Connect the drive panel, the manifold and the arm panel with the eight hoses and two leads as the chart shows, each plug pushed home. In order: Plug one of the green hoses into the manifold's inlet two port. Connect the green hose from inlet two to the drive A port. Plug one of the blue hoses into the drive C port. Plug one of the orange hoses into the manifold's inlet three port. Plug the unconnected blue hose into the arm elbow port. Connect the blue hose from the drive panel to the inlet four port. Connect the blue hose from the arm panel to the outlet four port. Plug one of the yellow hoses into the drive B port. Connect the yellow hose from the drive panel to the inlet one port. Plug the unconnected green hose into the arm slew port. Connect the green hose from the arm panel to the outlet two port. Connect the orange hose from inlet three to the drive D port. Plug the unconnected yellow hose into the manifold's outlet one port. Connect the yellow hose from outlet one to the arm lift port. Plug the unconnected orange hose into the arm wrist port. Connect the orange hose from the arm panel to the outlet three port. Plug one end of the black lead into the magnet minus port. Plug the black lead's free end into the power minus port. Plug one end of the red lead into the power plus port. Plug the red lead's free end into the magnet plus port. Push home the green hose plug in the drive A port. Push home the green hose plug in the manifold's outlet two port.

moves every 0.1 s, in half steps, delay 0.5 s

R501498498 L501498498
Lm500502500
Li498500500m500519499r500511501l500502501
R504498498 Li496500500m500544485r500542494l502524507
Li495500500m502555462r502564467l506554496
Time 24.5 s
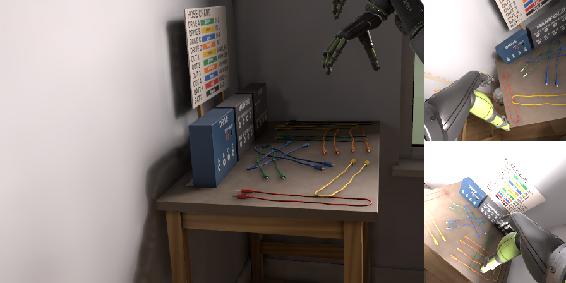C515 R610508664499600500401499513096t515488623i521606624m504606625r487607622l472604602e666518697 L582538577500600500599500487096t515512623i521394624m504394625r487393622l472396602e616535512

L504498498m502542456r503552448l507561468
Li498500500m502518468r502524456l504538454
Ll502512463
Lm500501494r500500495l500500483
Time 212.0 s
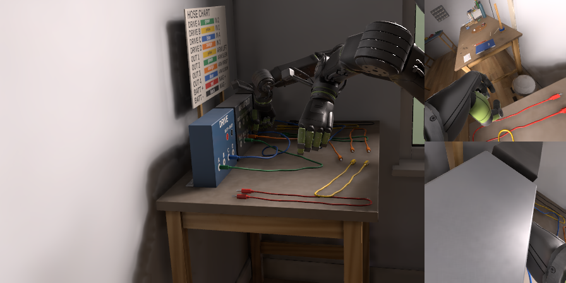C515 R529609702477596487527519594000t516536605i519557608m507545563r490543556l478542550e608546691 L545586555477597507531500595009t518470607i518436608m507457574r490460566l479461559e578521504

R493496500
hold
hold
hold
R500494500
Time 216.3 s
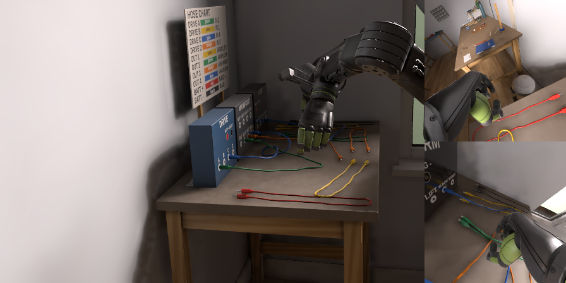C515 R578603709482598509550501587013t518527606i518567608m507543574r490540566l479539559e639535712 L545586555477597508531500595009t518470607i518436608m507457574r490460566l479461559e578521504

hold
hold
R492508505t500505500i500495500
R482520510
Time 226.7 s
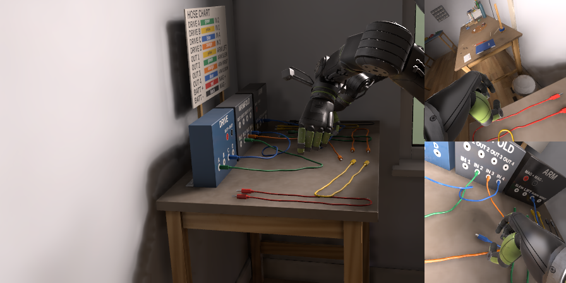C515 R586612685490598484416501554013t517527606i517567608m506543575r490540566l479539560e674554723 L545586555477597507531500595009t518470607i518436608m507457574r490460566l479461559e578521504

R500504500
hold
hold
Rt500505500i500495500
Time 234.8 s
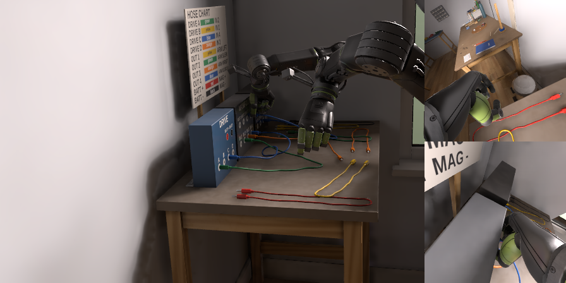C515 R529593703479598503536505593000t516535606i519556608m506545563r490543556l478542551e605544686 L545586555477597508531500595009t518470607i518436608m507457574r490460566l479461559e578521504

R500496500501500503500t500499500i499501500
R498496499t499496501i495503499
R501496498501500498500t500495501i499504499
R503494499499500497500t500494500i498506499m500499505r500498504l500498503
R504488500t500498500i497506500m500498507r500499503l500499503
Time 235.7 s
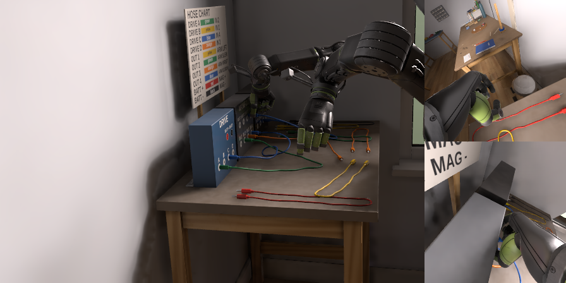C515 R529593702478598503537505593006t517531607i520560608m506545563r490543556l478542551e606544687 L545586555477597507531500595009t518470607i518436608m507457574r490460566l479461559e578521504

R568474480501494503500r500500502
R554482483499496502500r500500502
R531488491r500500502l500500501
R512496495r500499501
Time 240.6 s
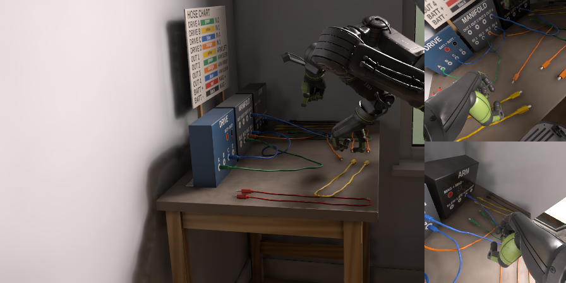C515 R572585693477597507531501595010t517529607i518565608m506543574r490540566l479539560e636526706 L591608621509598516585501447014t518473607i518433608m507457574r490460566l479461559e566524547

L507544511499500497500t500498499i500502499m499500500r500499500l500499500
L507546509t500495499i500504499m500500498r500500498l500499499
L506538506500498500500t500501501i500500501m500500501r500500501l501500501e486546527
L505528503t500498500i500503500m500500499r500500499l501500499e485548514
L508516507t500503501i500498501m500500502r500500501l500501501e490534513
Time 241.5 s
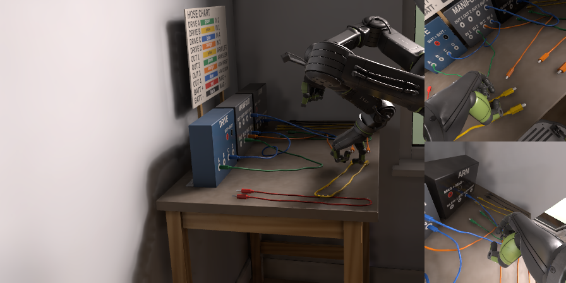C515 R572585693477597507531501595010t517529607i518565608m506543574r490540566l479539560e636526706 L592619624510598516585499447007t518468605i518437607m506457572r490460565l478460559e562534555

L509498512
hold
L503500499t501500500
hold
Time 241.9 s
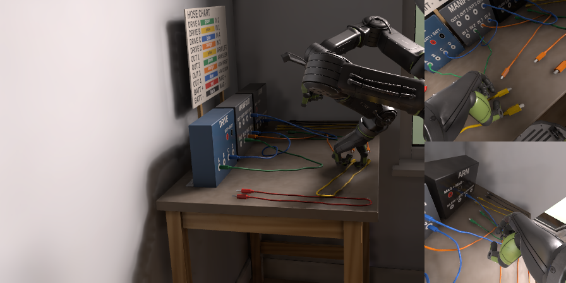C515 R572585693477597507531501595010t517529607i518565608m506543574r490540566l479539560e636526706 L594621627510598516585500448010t517471606i518435607m506457574r490460566l478461559e561539559

Lt501499499
hold
hold
hold
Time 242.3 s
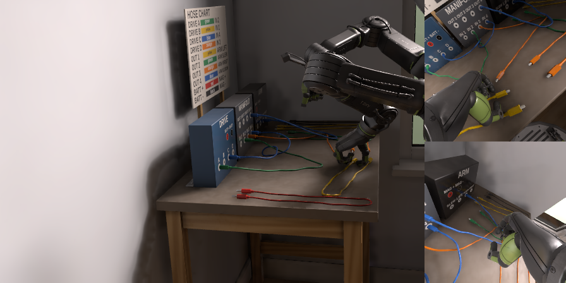C515 R572585693477597507531501595010t517529607i518565608m506543574r490540566l479539560e636526706 L596621630510598516585500448012t517472607i518435607m506457574r490460566l478461559e562539563

L503498499
L504498505
L508500510
L510500511
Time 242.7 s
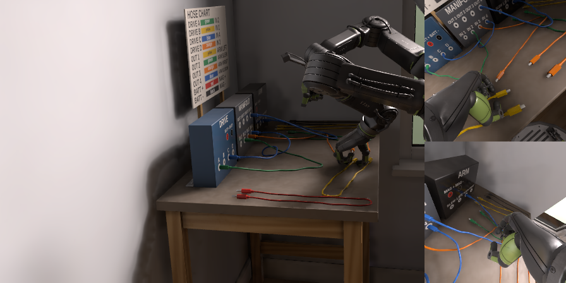C515 R572585693477597507531501595010t517529607i518565608m506543574r490540566l479539560e636526706 L596621630510598516585500448011t518471606i518435607m506457574r490460566l478461559e562539563

L508498510
L505498508t500500501
hold
hold
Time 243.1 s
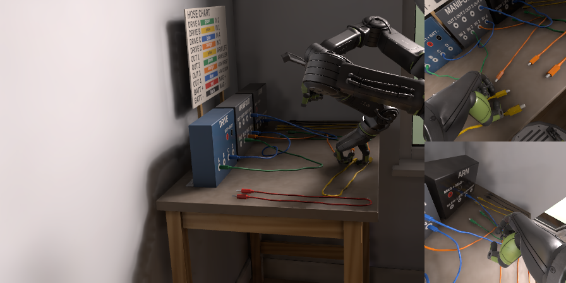C515 R572585693477597507531501595010t517529607i518565608m506543574r490540566l479539560e636526706 L596621630510598516585500448011t518471606i518435607m506457574r490460566l478461559e563539563

Lt500499500
Lt500494500i500505501
Li500505500
Li500505500
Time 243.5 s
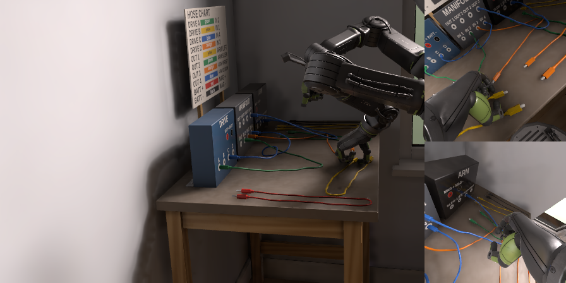C515 R572585693477597507531501595010t517529607i518565608m506543574r490540566l479539560e636526706 L598621632510598516585499448011t518471606i518435607m506457574r490460566l478461559e563540566

Li501505500
Li501505500
Lt500501499i500501499
Lt500495497i501506497m500500499r500500499l501499499
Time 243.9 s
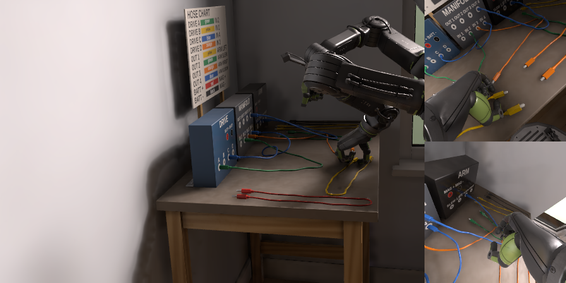C515 R572585693477597507531501595010t517529607i518565608m506543574r490540566l479539560e636526706 L598621633510598516585499448009t518470607i518436608m506457574r490460566l478461559e563540566

Lt501488493i502512493m500500497r500500497l501499497
Lt502484491i503515491
Li503514492m500500497r500500497
Lm500500497r500500497l500500498
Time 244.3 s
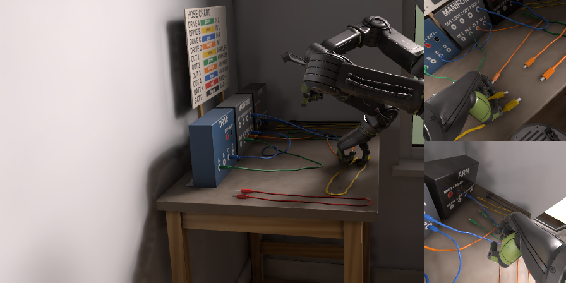C515 R572585693477597507531501595010t517529607i518565608m506543574r490540566l479539560e636526706 L598621633510598516585500448003t518467607i519442609m506457574r490460566l478461559e563540566

Lm500500497l501500498
Lt502485492i503514492m500500497r500500497l501499498
Ll500500498
L501498498499500502500t501490495i502509495m499500500r500499500l501500500
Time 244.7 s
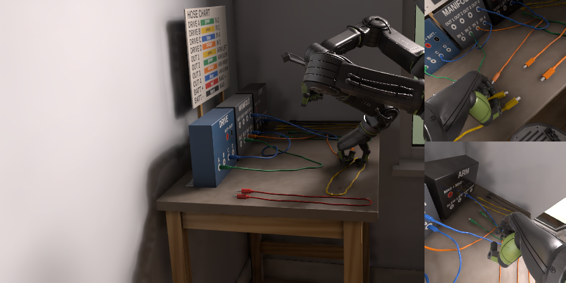C515 R572585693477597507531501595010t517529607i518565608m506543574r490540566l479539560e636526706 L598621633510598516585500448000t518466606i519444607m506457572r490460564l479460557e563540566

Lt500500499i500498499m500501503r500500503l500500503
Lt500506499i499490500m500502504r500501504l500500504
L501498498503500499500t499508501i498489500m500500506
L502496497t499508501i498490500m500499504r500500502
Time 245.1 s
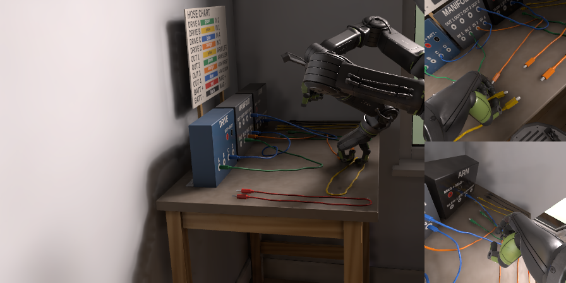C515 R572585693477597507531501595010t517529607i518565608m506543574r490540566l479539560e636526706 L598621633510598516585500448000t518465606i519444607m507457568r490460561l479460555e563540566

L502492497t499506502i499496501r500500502l500500502
L501484498t500504501i500500501
L501474498t500502500i500502500r500500502
L499468497t500499500l500501501
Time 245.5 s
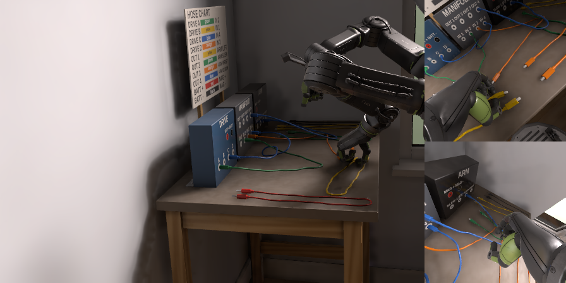C515 R572585693477597507531501595010t517529607i518565608m506543574r490540566l479539560e636526706 L598621633510598515585500448003t518466605i519440607m506458570r490460562l479460557e564539567

L499468497t500498500
L501480498
hold
Lt500499499
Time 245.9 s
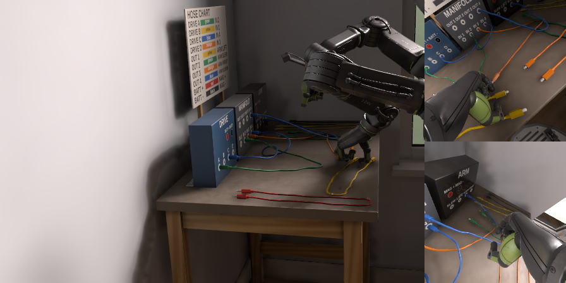C515 R572585693477597507531501595010t517529607i518565608m506543574r490540566l479539560e636526706 L598620633510598516585500448016t517475607i517432608m506457574r490460565l479460559e563539566

L501498498
L499496497500502500500
L497492494500504500500
L492486486500506500500
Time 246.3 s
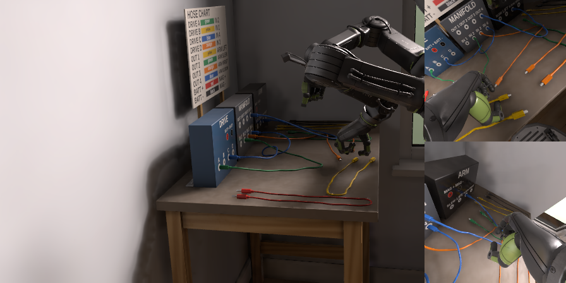C515 R572585693477597507531501595010t517529607i518565608m506543574r490540566l479539560e636526706 L598614632510598516585500448015t517474607i517433608m506457574r490460566l478461560e564535563

L484480479500510500500
L480474474500514500500
L483478478500512500500
L489484484500508500500
L494490490
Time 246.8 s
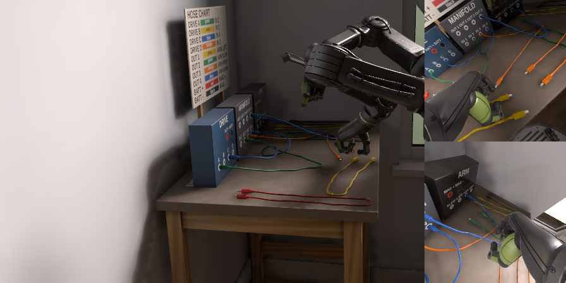C515 R572585693477597507531501595010t517529607i518565608m506543574r490540566l479539560e636526706 L597613632510598516584500446014t517473606i517433608m506457574r490460566l478461560e564534562

hold
hold
hold
hold
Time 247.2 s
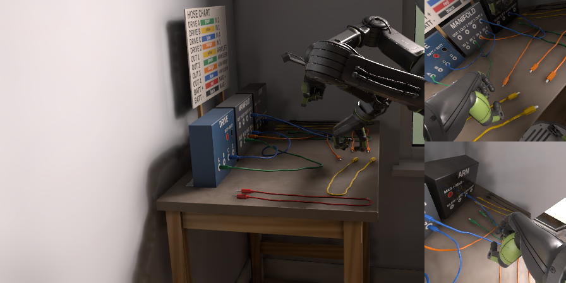C515 R572585692477597507531501595010t517529607i518565608m506543574r490540566l479539560e636526706 L593609628512598515580500440014t517473606i517433608m506457574r490460566l478461560e563531551

L509510508t500499500i500501500e500500519
L518522520t501495499i501505498m500500498r500499498l501500498
L526532531t500498500i500502500m500499500r500499500l500500499
L529538533t501494498i501505498m500500498r500499498l500500498
L522538525t500500501i500501500m500500501r500500501l500500501
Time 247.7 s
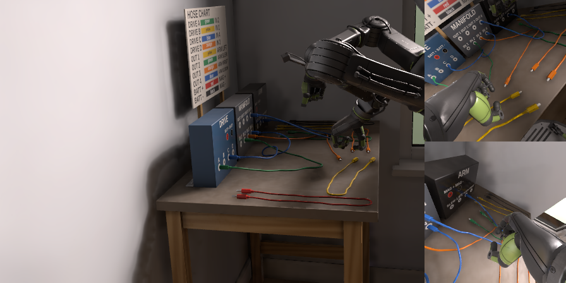C515 R572585693477597507531501595010t517529607i518565608m506543574r490540566l479539560e636526706 L593608627512598515579500438014t517473606i517433608m506457574r490460566l478461560e563531549

L513534510t500501501i500499501
L504526500
L501516498
L501506498t500501500
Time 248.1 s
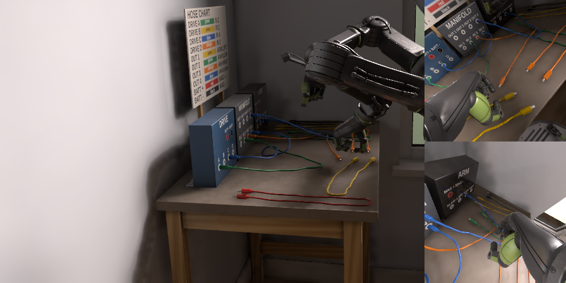C515 R572585693477597507531501595010t517529607i518565608m506543574r490540566l479539560e636526706 L596612631512598514579499438009t518470605i518436607m506457573r490460565l479461559e563533557

hold
hold
Lt500497500i500504500
L501498498t500495500i500505500
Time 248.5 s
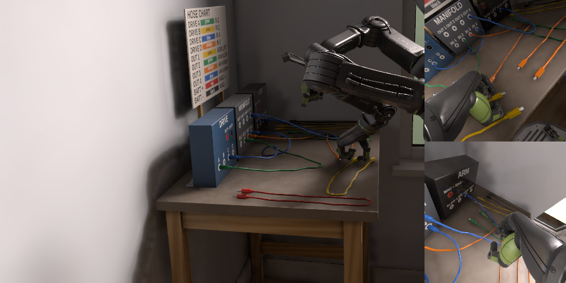C515 R572585693477597507531501595010t517529607i518565608m506543574r490540566l479539560e636526706 L599620635512598514579500438009t518470606i518436608m506457574r490460566l479461560e563539565

Li500505500
Li501505500
Li501505500
Lt500502499i500501499
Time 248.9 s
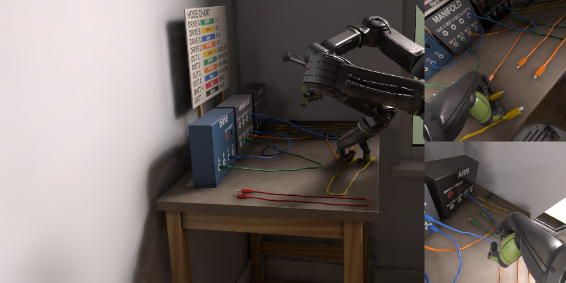C515 R572585693477597507531501595010t517529607i518565608m506543574r490540566l479539560e636526706 L599621635512598515579500438010t518471606i518435608m506457574r490460566l479461560e563540565

Lt501496497i501506496m500500498r500500498l500500498
Lt501489494i502510493m500500497r500500497l501500497
Lt502486493i503512493m500500497
Lm500500497r500500497l501499497
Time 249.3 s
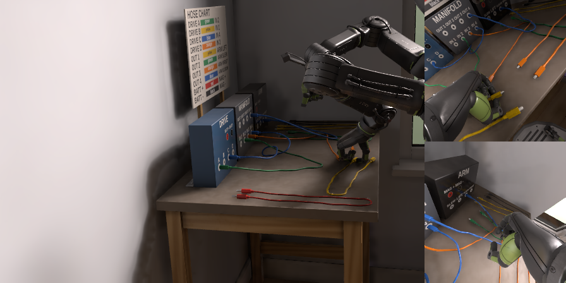C515 R572585693477597507531501595010t517529607i518565608m506543574r490540566l479539560e636526706 L599621635512598515579500438003t518466606i518440608m506457574r490460566l479461560e563540565

Lt501486493i501513493m500500497r500500497
Lt502486493m500500497l500500498
Lm500500497r499500497l500500498
hold
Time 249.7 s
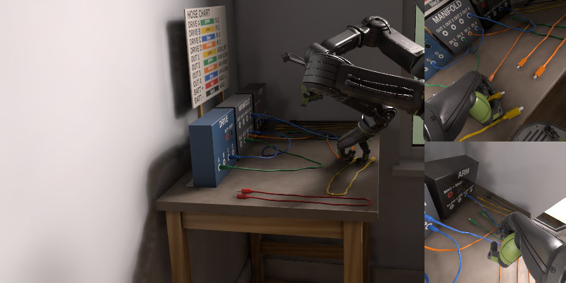C515 R572585693477597507531501595010t517529607i518565608m506543574r490540566l479539560e636526706 L599621635512598515579500438001t518466605i519443606m506457572r491460564l479461558e563540565

Lm500500497r500499497l500499498
hold
L501494498
L499488497m500499498r499499498l500499498
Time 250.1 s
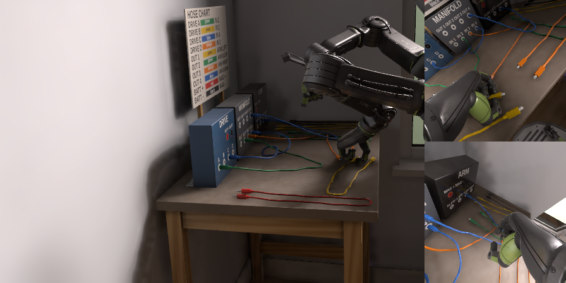C515 R572585693477597507531501595010t517529607i518565608m506543574r490540566l479539560e636526706 L599621635512598515579500438000t517465605i521444607m506457568r491460561l479460555e563540565

L498474496502498501500
L490464494502492501500
L473458486500480500500t504486492i501514492m500499499r500498499
L457456482500468500500
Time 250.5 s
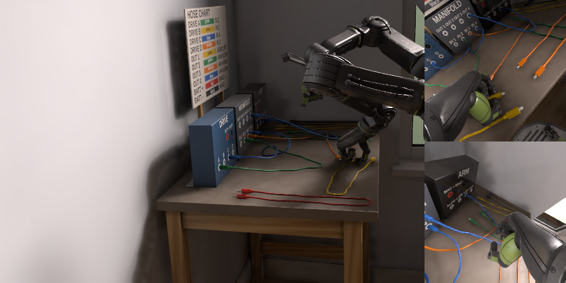C515 R572585693477597507531501595010t517529607i518565608m506543574r490540566l479539560e636526706 L599621635512598515579500438000t517465605i521444607m506457565r490459558l479460553e563540565

L443466475500456500500
L435478473500450500500e502482480
L434486475500450500500
L440490476498454499500
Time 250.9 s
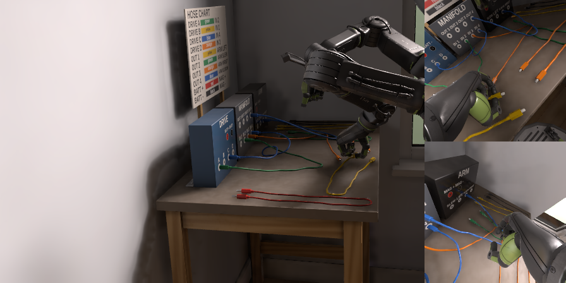C515 R572585693477597507531501595010t517529607i518565608m506543574r490540566l479539560e636526706 L598617634511598516580500440000t517465605i521444607m506456563r490458556l478459551e563537563

L456494481498466499500
L472494488499478502500
L487496495
hold
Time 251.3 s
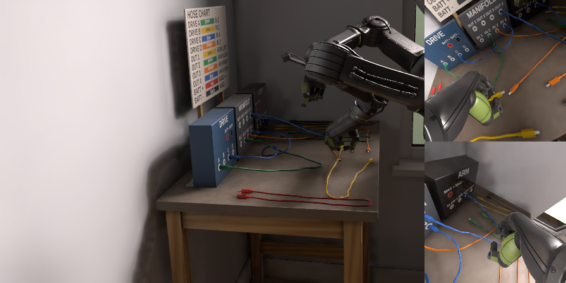C515 R572585693477597507531501595010t517529607i518565608m506543574r490540566l479539560e636526706 L586609630506598519595500467001t519465605i519444607m506455563r490457556l478459551e564532557

hold
hold
B504497500
B515489500
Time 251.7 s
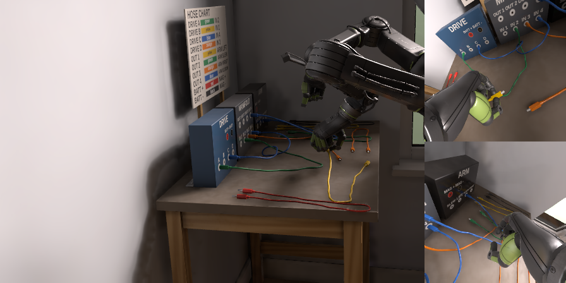C515 R572585693477597507531501595010t517529607i518565608m506543574r490540566l479539560e636526706 L575608626502598519600500493001t519465605i519444607m506455563r490457556l478459551e563531555

B527480500
B534474501
B534473501
B527479500
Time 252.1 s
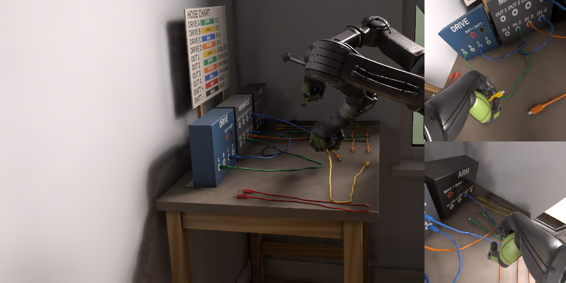C515 R572585693477597507531501595010t517529607i518565608m506543574r490540566l479539560e636526706 L575608626501598519600500494001t519465605i519444607m506455563r490457556l478459551e563531555

B514489500
hold
Lt501486492i503513492
L503496495
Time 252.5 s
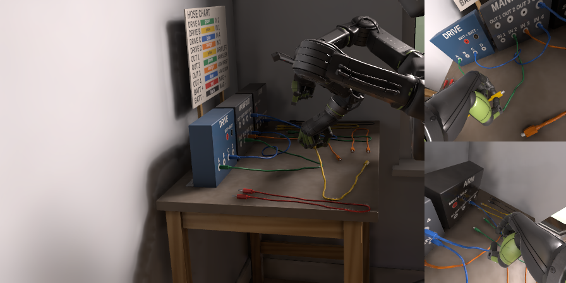C515 R564585705477597507531500595010t517529607i518565608m506543574r490540566l479539560e629526716 L566608638501598519600500494001t519465605i519444607m506455563r490457556l478459551e557531565

hold
R496504507500500500500
L499500502500498500500
hold
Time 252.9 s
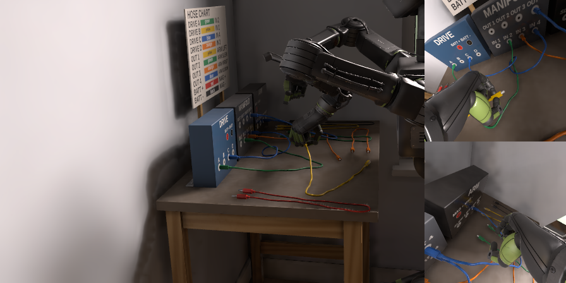C515 R560585710477597507531500595010t517529607i518565608m506543574r490540566l479539560e624526725 L563608644501598519600500494001t519465605i519444607m506455563r490457556l478459551e551531573

hold
hold
L492496493500492500500
L479494488501482498500
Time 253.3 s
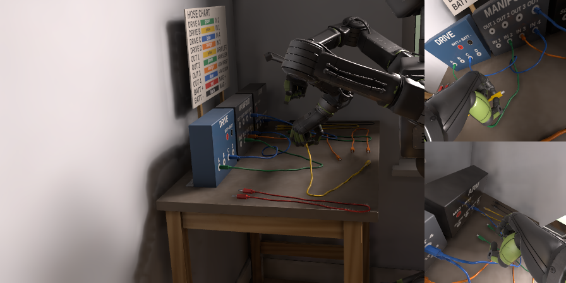C515 R560585711477597507531500595010t517529607i518565608m506543574r490540566l479539560e624526724 L563608644501598519600500494001t519465605i519444607m506455563r490457556l478459551e552531573

L466492480499468497500
L453490473500454496500
L444486469500448496500
L440486467500444496500
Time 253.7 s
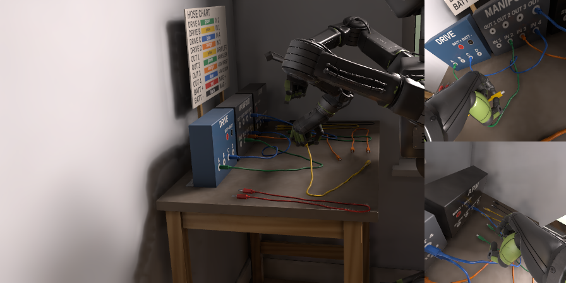C515 R560585710477597507531500595010t517529607i518565608m506543574r490540566l479539560e624526724 L563608644501598519600500496001t519465605i519444607m506455563r490457556l478459551e552531573

L440488464502444497500
L441488463502444497500
L439488457502444497500
L439490450502444497500
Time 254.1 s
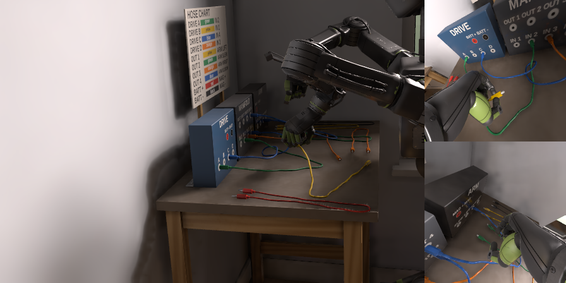C515 R560585710477597507531500595010t517529607i518565608m506543574r490540566l479539560e624526724 L554606639498598519597497523001t519465605i519444607m506455563r490457556l478459551e551531571

L440494448502444497500
L441498447504446498500t500486493
L445508451503450499500
L451520457503456499500
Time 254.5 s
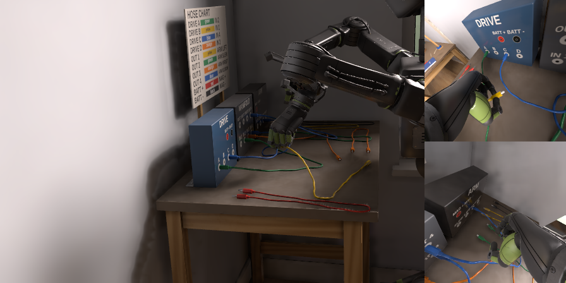C515 R560585710477597507531500595010t517529607i518565608m506543574r490540566l479539560e624526724 L541604632493598519579493561001t519465605i519444607m506455563r490457556l478459551e550532568

L460530465503466499500
L469530474502476501500e495516497
L479520488502486501500
L489508496500492500500
